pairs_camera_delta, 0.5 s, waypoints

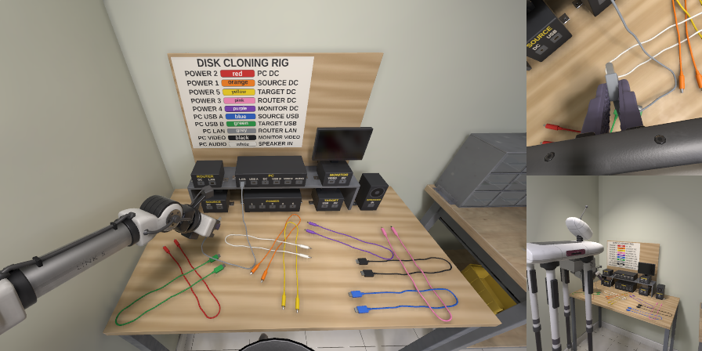R -155 155 615, 26 34 90, 89 27 -36, 12. Base. Camera 678, 0 -79 -61

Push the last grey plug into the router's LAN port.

position x=-20 y=-37 z=+26 rotation rx=-6.1 ry=-3.8 rz=-35.2 grip=-12 | base forward=+0 left=+0 turn_left=+0.0
